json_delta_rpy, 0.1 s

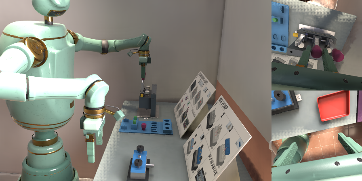R 367 -436 954, 0 0 -100, 0 -100 0, 110. L 474 404 1014, 0 0 -100, 1 100 0, 31. Base. Camera 562 -1246 1404, -8 96 -28, 100 9 2

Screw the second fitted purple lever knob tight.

{"left": {"grip": 0.35}}
